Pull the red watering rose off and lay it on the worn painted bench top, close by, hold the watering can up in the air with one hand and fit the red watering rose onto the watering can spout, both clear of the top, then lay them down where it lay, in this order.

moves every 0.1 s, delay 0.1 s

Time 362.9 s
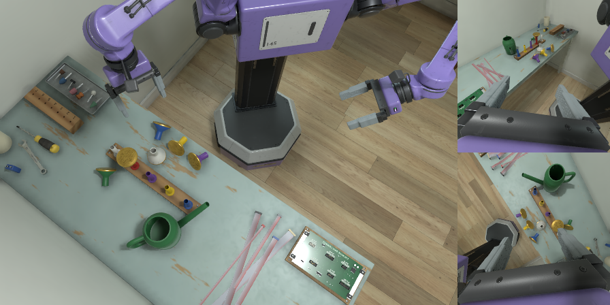C570 R445683350511597478417497445094e504626416 L579702356415552486497521598094e665656436

hold
R500502500 L500502500
R500507500e500507500 L500507500e500507500
R500515500e500515500 L500515500e500515500
R500523500e500523500 L500523500e500523500
R500531500e500527499 L500530500e500528499
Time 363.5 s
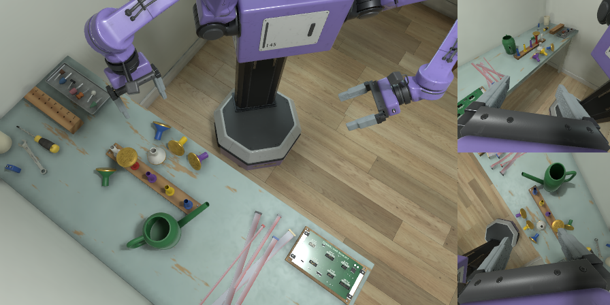C570 R445686350511597478416497445094e504628416 L579705356415552486497521598094e665658435

R500534500e501529499 L500534500e501530499
R500533500e501529499 L500533500e501530499
R500530500e500529500 L500530500e500529500
R500528500e500529500 L500528500e500528500
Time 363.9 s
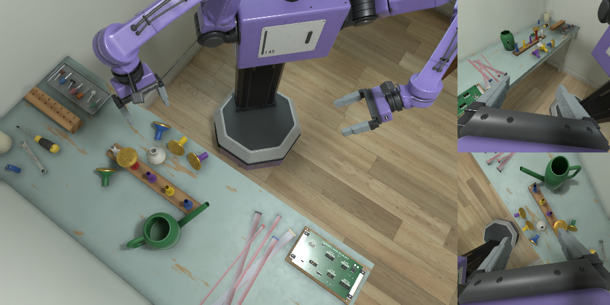C570 R445696350511597478416497445094e504637416 L579715356415552486497521598094e665667435

R500527500e500529501 L500527500e500528500
R500528500e500529500 L500528500e500529500
R500528500e500529500 L500529500e500529500
R500529500e500529500 L500529500e500529500
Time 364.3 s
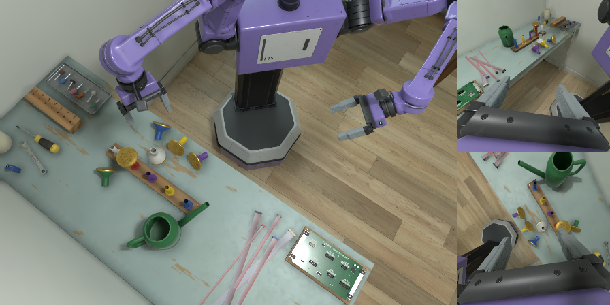C570 R445707350511597478416497445094e504648416 L579725356415552486497521598094e665678435

R500529500e500529500 L500529500e500529500
R500527500e500529501 L500527500e500528501
R500522500e499529501 L500522500e499527502
R500514500e499521501 L500514500e499519502
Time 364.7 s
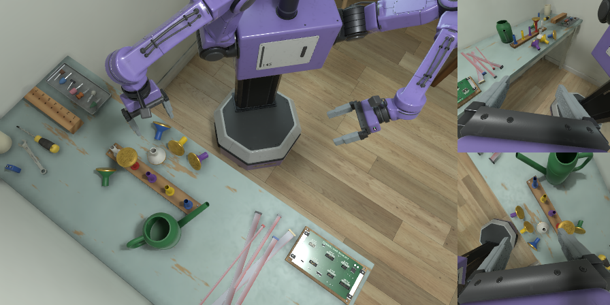C570 R445715350511597478416497445094e504657416 L579734356415552486497521598094e665687435

hold
hold
hold
R499502500 L499502500
R496505500498502499500 L492504497501498500500
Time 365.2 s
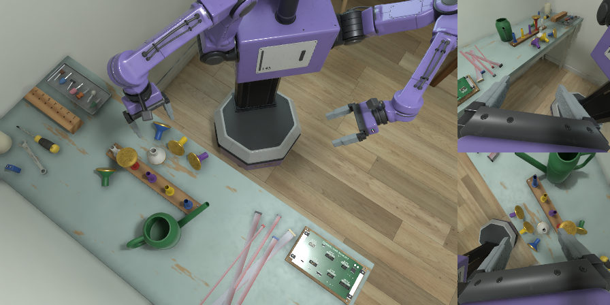C570 R445717350511597478417497445094e504660416 L579736356415552486497521598094e665690436

R490510499496505499500 L482507494501496501491
R481518497492510497500e497501489 L466511487502493502500
R473525496489514496500e497504479 L451516481503490502500
R466531495486517494500e494505474 L440520476504487503500
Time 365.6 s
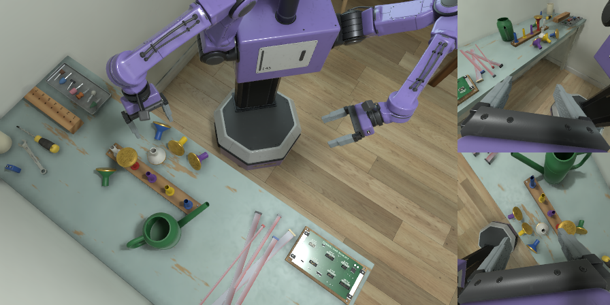C570 R443719350511596474414496449094e503660416 L575737354415551484494520598085e663688433

R463533494485518494500e490506472 L434523473505485503500
R461534494484519494500e484505473 L432523473505484504500
R460534495484519495500e478504477 L432523474505484504500
R460534495484520495500e475505476 L432523474505484504500
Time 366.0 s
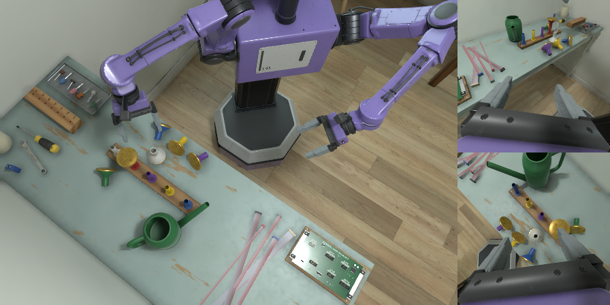C570 R432729348511590457406496466094e500662407 L555744346417550475479514597085e654686418

R461534495484520495500e470505478 L432523474505484504500
R464535492486518495500e468505480 L431523473504484504500
R470538488488515496500e466505483 L431523473504484504500
R479542481492510497500e468508481 L433522474504484504500
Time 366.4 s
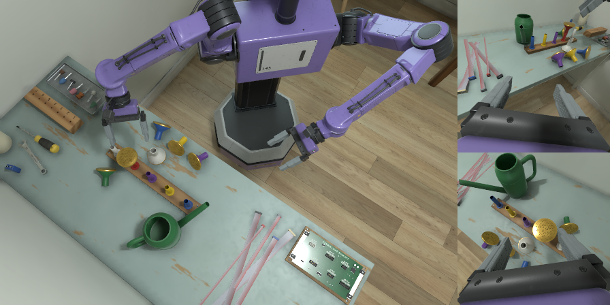C570 R420740346506580441401498487094e491663400 L534751338420548464463508593085e640688401

R489544476495506498500e472511479 L436521475504485504500
R496541474e478513478 L448517480504487503500
R500535475 L461513485503491503500
R501524481 L477507491501494502500
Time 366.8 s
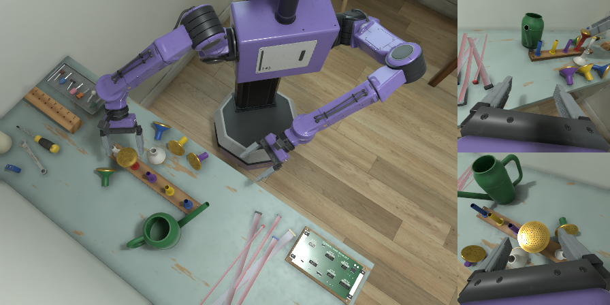C570 R415753339503576435400501497094e481666394 L514758329425548454449502586085e622695389

R502515488
hold
hold
hold
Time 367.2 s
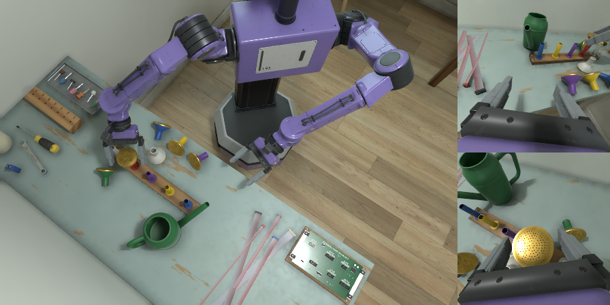C570 R415760335503576435400501497094e478669390 L508760327427547451444500583085e617697386

hold
R500500500500500500460
R500500500500500500460
R500500500500500500460
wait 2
R500499500500500501460
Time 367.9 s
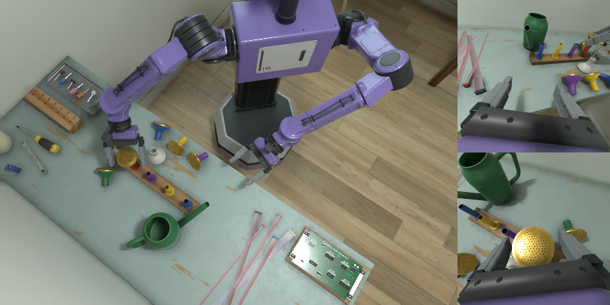C570 R415760334503576435400501497092e478669390 L508760327427547451444500583085e617697386

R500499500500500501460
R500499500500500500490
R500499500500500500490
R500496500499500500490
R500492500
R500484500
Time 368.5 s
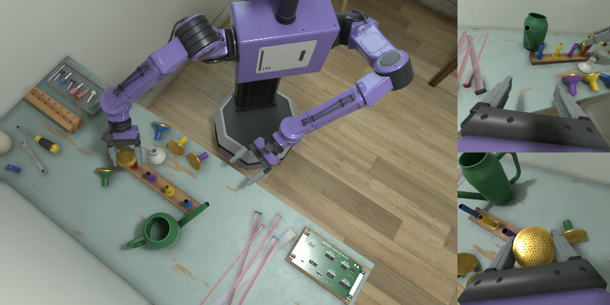C570 R415760334502576435400500497068e478669390 L508760327427547450444500583085e617697386

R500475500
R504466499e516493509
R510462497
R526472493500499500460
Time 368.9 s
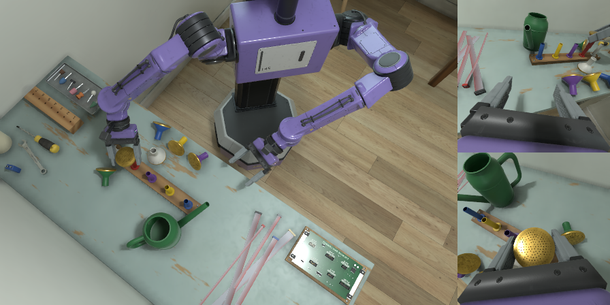C570 R415753334502575434400500497072e482666393 L508760327427547451444500583085e617697386

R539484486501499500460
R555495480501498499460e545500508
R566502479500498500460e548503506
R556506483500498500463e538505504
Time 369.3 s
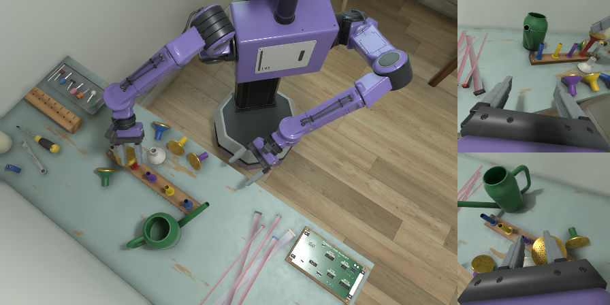C570 R424748331503576435400500496037e491665395 L507760327427547451444500583085e617697386

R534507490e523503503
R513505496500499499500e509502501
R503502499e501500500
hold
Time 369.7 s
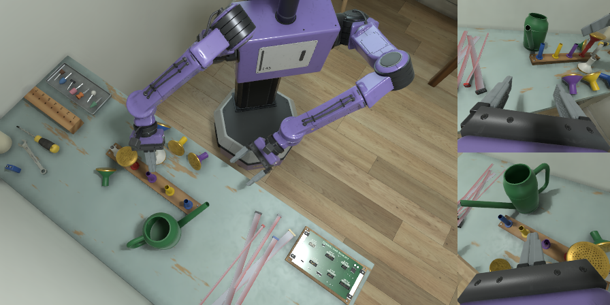C570 R439750326504576435400500494000e501667396 L508760327427547450444500583085e617697386

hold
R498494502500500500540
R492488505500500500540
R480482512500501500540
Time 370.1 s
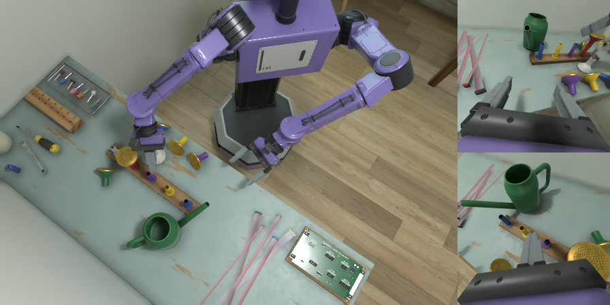C570 R438749327504576435400500494000e501666397 L508760327427547451444500583085e617697386

R467480519500501500540
R454485526500502500540e472494502
R447494529500502500540e463496498
R451509523500502500540e462500492
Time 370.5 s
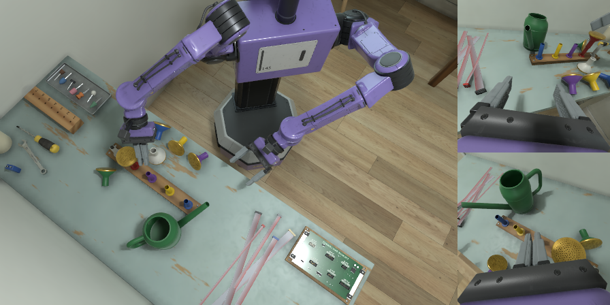C570 R430744331504575434400500495021e496664398 L508760327427547450444500583085e617697386

R462522513500501500540
R478532502500501501532
R490536494
R497530492
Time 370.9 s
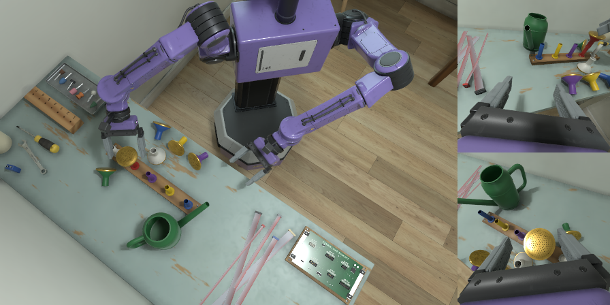C570 R417749337503575434400501496093e484665395 L508760327427547450444500583085e617697386

R500522493
R500511496500500500500
hold
hold
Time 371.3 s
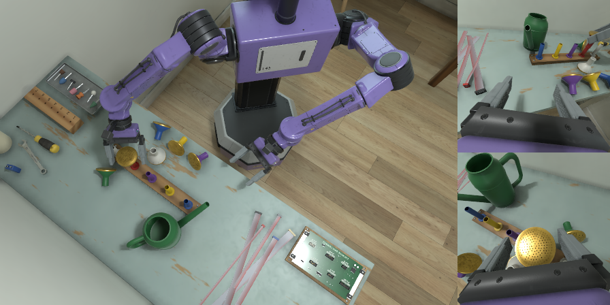C570 R416757334502575434400500497094e480667392 L508760327427547450444500583085e617697386

hold
R501500500500500500460
R500500500500500500460e503502497
R500500500500500500460
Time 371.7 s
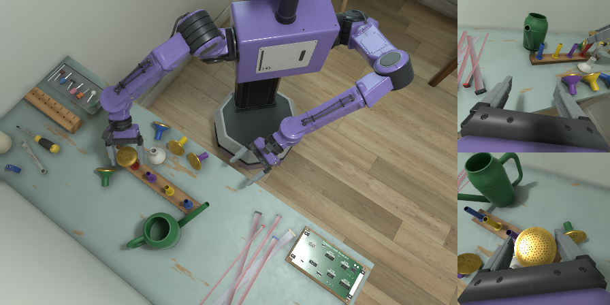C570 R416757334502575434400500497070e480667392 L508760327427547450444500583085e617697386

R501500500500500500490
R501500500500500500490
R501497500500500500490
R501494500
R501487500
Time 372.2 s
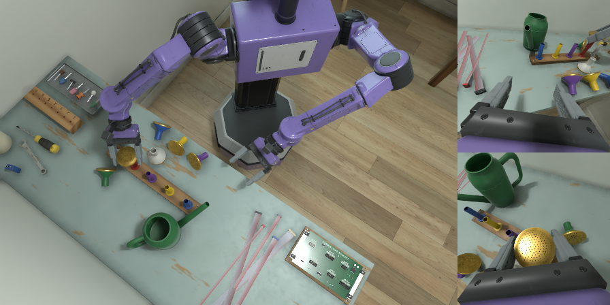C570 R416757334502575434400500497069e480667391 L508760327427547451444500583085e617697386

R501479501
R501474501
R501475501
R499482500
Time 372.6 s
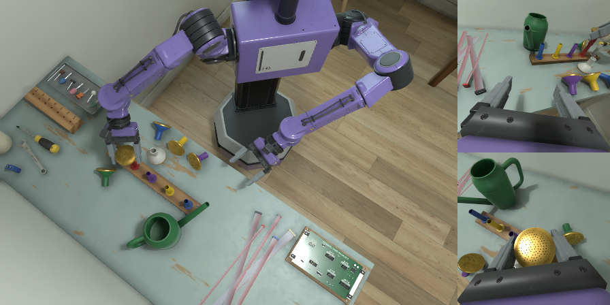C570 R416752334502575434400500497069e482666393 L508760327427547450444500583085e617697386

R499488499
hold
hold
hold
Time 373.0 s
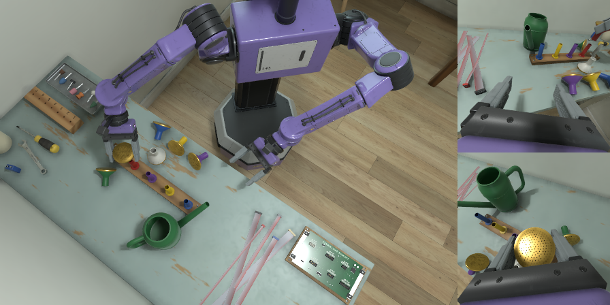C570 R416748334502575434400500497069e484665395 L508760327427547451444500583085e617697386

hold
hold
R508500498e509501498
R519499494
R537500488500500499500
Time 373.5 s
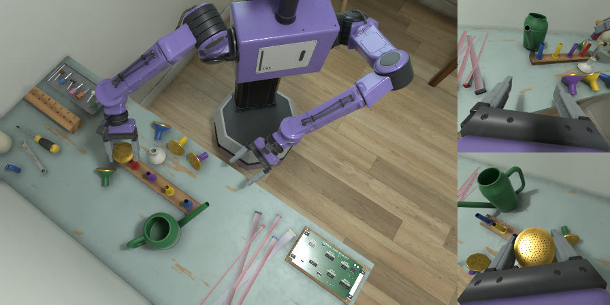C570 R417747334502575434400500497069e486665395 L508760327427547450444500583085e617697386

R552501482500499499500e539501504
R562505479500499498500e544503506
R567509477e546505506
R568513477500499498500e544507506
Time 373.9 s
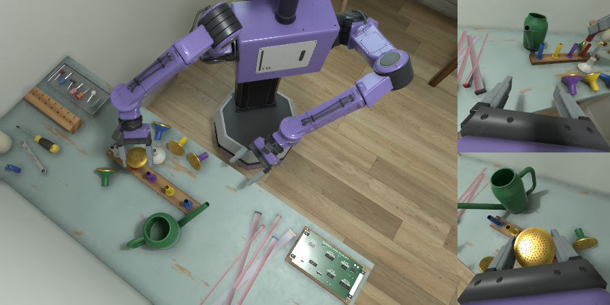C570 R430748329503575434400501496069e495665396 L508760327427547450444500583085e617697386

R568516477500499498500e536505510
R568518477500499498500e523500516
R567520477500499498500e508494520
R564521478499499498500e494490517
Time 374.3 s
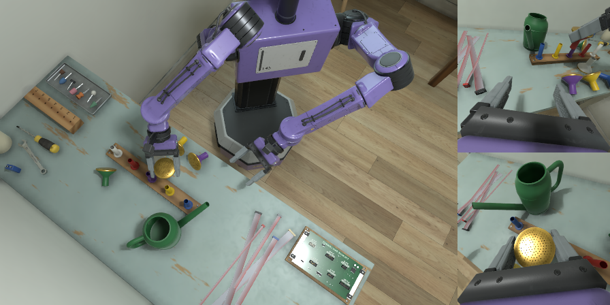C570 R451752322505575434400503496069e507667399 L508760327427547451444500583085e617697386

R558525481499498498500e483490510
R544532485e478494497
R530539491e483503483
R515540495e491509475
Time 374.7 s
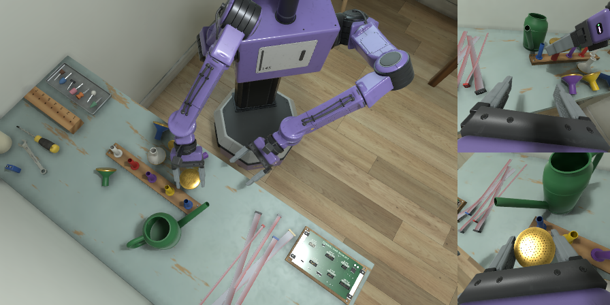C570 R470760315507575434400504495069e505665403 L508760327427547450444500583085e617697386

R506535498500500499500e497512475
R502524500e500511481
R501515500
hold
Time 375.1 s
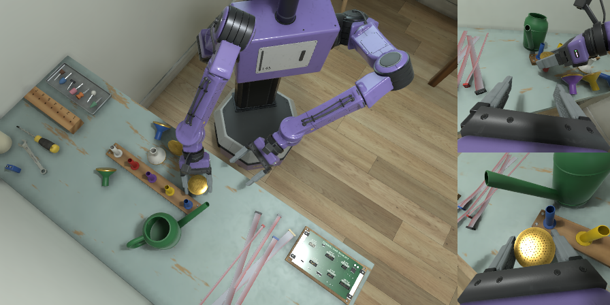C570 R474772314508575434400505494069e503668395 L508760327427547450444500583085e617697386

hold
hold
hold
R500501501
R500501501500500500519
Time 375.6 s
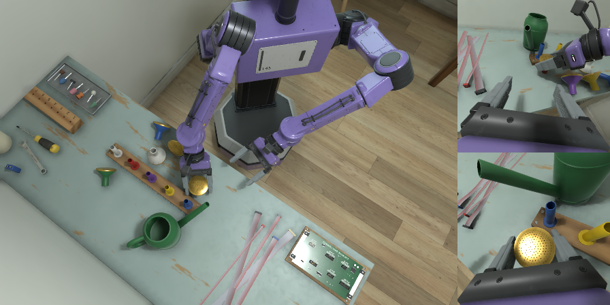C570 R474774314508575434400505494069e503669394 L508760327427547450444500583085e617697386

hold
hold
hold
R500499501
R499491505
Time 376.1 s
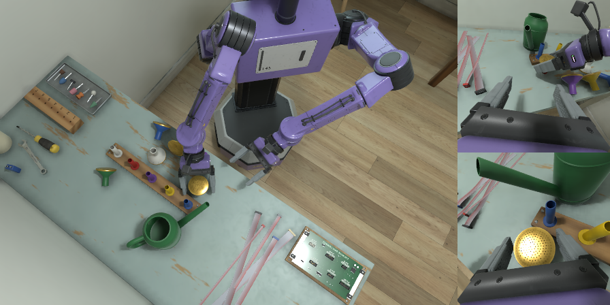C570 R474774314508575434400505494088e503669393 L508760327427547450444500583085e617697386

R498481511
R497468518499499501500
R497460521499497502468e499480543
R496463515497492504500e500485535
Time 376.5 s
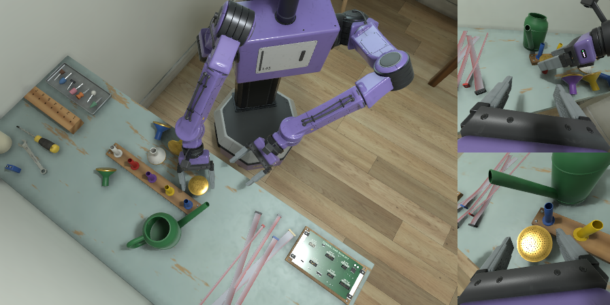C570 R474768318508574434400505494088e502666399 L508760327427547451444500583085e617697386

R496472505495487507500
R496484495493482510500
R496490488492480511500
R496492485491479512500
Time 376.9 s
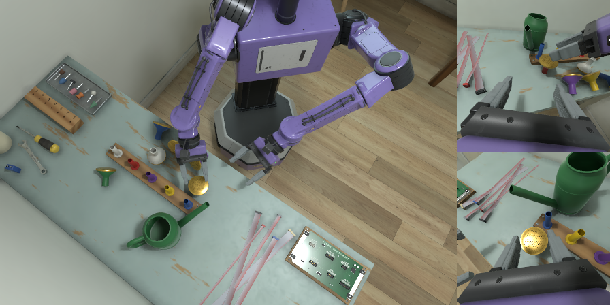C570 R472759319512571431402497480056e502662407 L508760327427547450444500583085e617697386

R496493485491478512500
R496493485491478512500e490504485
R497493486491478512500e490504485
R496493486491478512500
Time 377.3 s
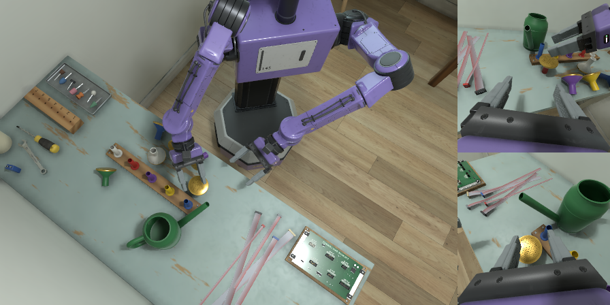C570 R471757315520567428411481458056e499663403 L508760327427547450444500583085e617697386

R497494486491478512500
R496493486491479512500
R497494486491479512500 L498500500
R497494486491479512500e488506486 L489500499
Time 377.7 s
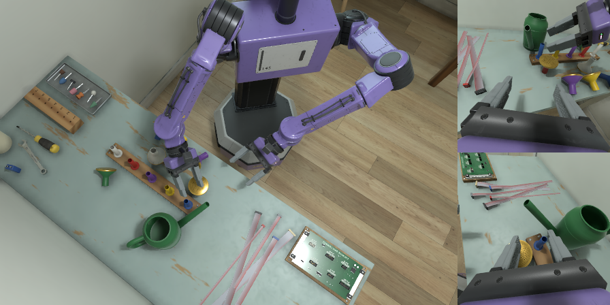C570 R470755310529563428427466441056e495664399 L508760327427547450444500583085e617697386

R497494487491478512500e488506486 L477501498
R496494487491478512500e488507486 L459501496
R496494487491478512500 L444501495
R496495488491480511500 L438501494
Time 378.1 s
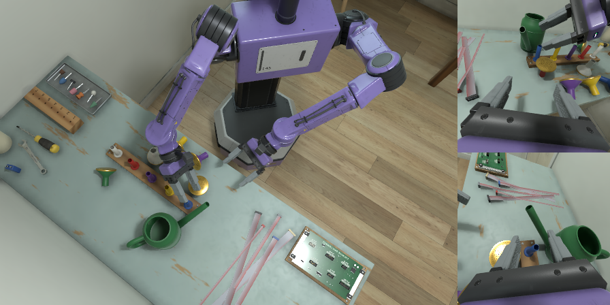C570 R469753305539560430451449429056e490666393 L498761326427547451444500583085e606698385

R497495489492482510500 L441500495
R498496492494487507500 L459500497
hold
R500498498499497502500 L492499500
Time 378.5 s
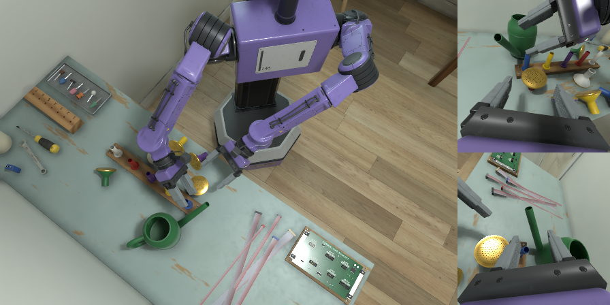C570 R468752302545559432467440427056e487668391 L483761325427547451444500583085e592699386

hold
hold
hold
R503504496
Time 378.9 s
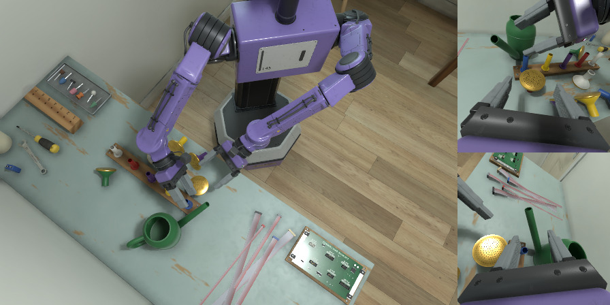C570 R468751302545559433469440426056e486668390 L482761324427547451444500583085e590699387

R508509490
R514518480e503512482
R519524473e505517476
R519525472e505519476
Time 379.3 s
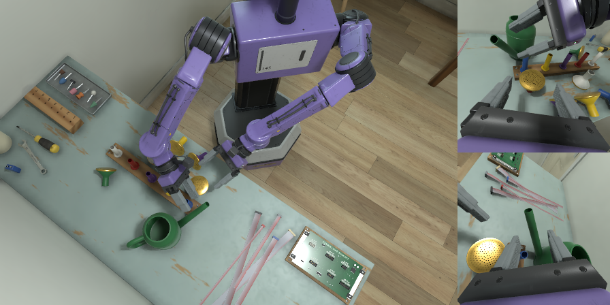C570 R471754299545559433469440426056e486669388 L482761325427547450444500583085e590699387

R517522476e504517480
R512514484499500500500
R507507491
R503503496
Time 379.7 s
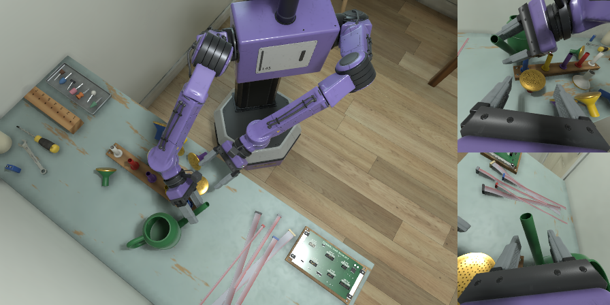C570 R476761291545559433469440426056e488675381 L482761324427547450444500583085e590699387

hold
hold
hold
R500500500500500500460
R500500500500500500460
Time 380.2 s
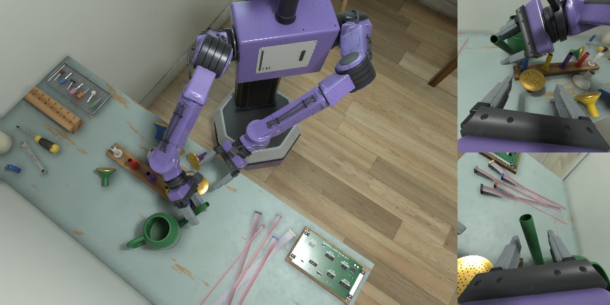C570 R476762290545559433469439427056e488675381 L482761324427547451444500583085e590699387

R500500500500500500460
R500500500500500500477
hold
Le504505497
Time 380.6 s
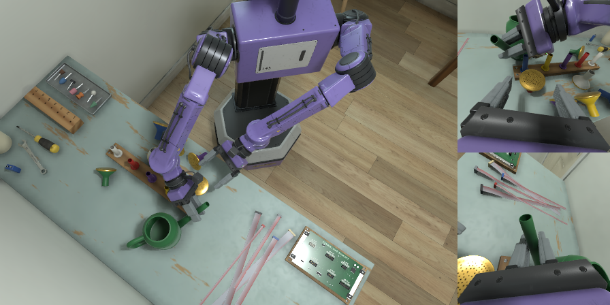C570 R476762290545559433469439427022e488675381 L482761324427547451444500583085e590699387

Le509511493
Le514518489
Le516524487
Le518530486
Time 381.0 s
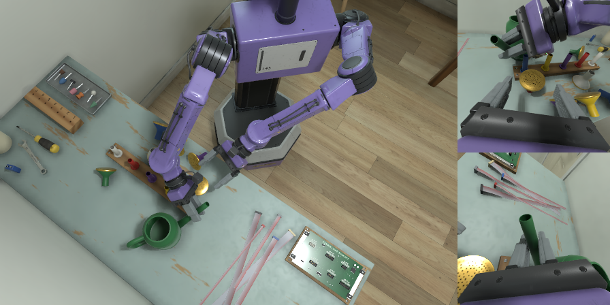C570 R476762290545559433469439427022e488675381 L482761324427547450444500583085e593703384

Le519536486
Le519543486
Le518547488
Le516550491
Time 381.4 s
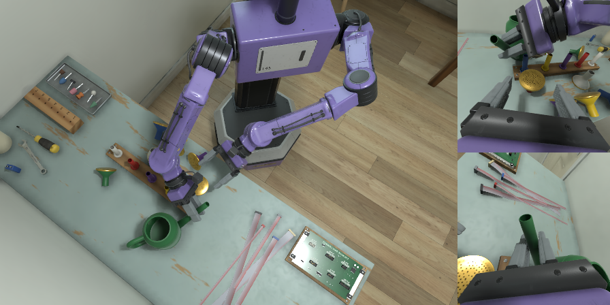C570 R476762290545559433469439427022e488675381 L482761325427547451444500583085e598712381

R500497500 L500501499e511550494
R500491500 L497503497e504539497
R500480500500499500500 L494505495499500501500e496524499
R499464502501497499500 L488509492e486516501
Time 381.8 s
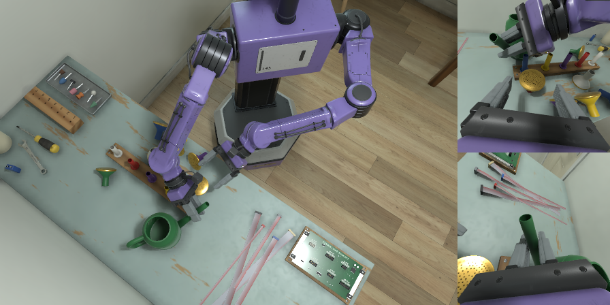C570 R476761290545559433469440426022e488675381 L482761324427547451444500583085e601727378

R502450504502494498500 L485511491499500502500e483512502
R509445508504490496500 L485511491
R520447512506486494500 L487510492499500501500
R535453517508482492500e494487516 L490507493
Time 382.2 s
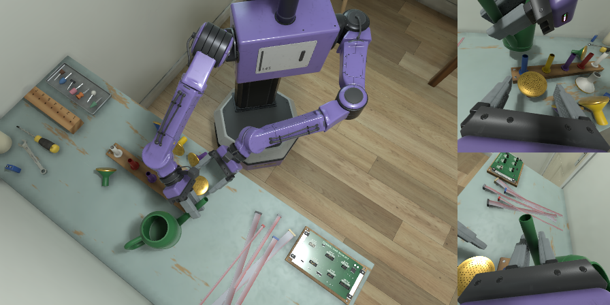C570 R477746292551559438472443423022e488671386 L477765321426546450444500583085e597731379

R547459520510479491500e495489513 L491506494
R555463521510478490500e495491509 L492506494
R558465521510478490500e493495506 L492506495
R558466519510478489500e491498503 L492506495
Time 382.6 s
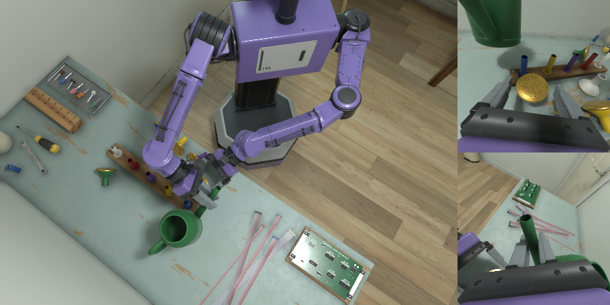C570 R492733298569559457484454413022e486667391 L474767319426545450444500583085e592732379

R557467517510478489500e490501498 L493506495
R554468515510479490500e489504494 L492506495
R548472513508481491500e490505492 L493506495
R536478510506485493500e492505493 L493505495
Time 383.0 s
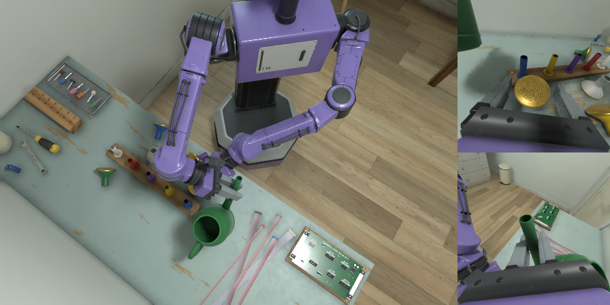C570 R511722304583553484503467406022e483668391 L471769317426545450444501583085e587734381

R523485507504490495500 L494504496
R512492504 L495503497
L496502498
hold
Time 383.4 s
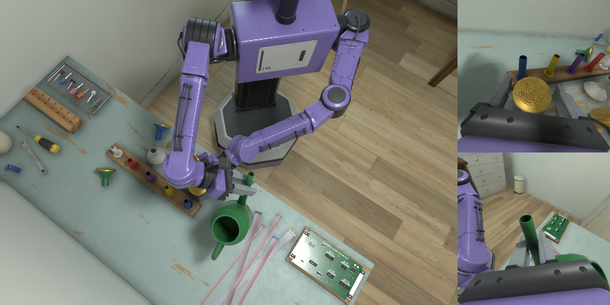C570 R517719305586550493509470405022e482668389 L470770316426545450444500583085e585734381

hold
R500499500499500500500
hold
hold
L500500500500500500460
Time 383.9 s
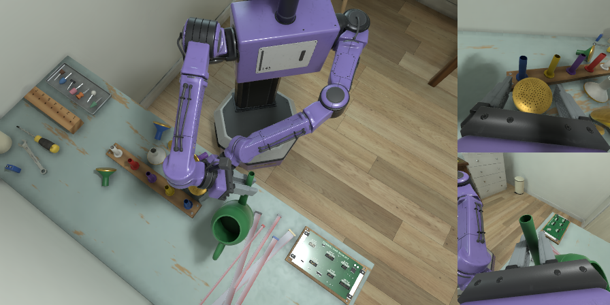C570 R517719305586550493510469405022e481669389 L469771316426545450444500583085e584735382

L500500501500500500460
L500500501500500500490
L500500501500500500490
L500500500500500500490
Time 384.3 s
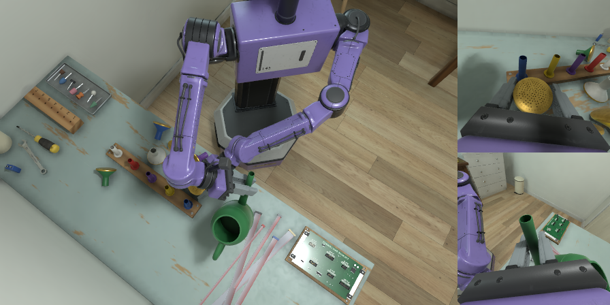C570 R517719305586550493510469405022e481669389 L469771316426545450444500583069e584735382

L502496501
L503491502
L509481504
L516471507499501500500
L528464512497503501500
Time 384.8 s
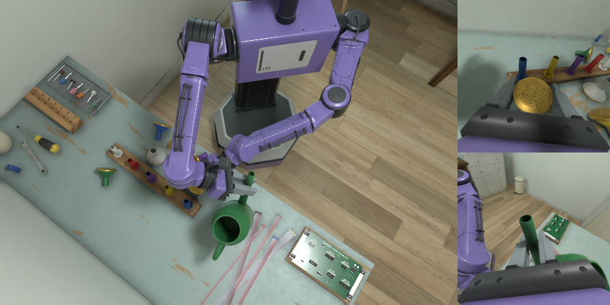C570 R517719305586550493510469405022e481669389 L470768316426545450444500583069e586733381

L539460517496505501500
L549460521495506501500
L556460524494507501500
L555458524494507501500
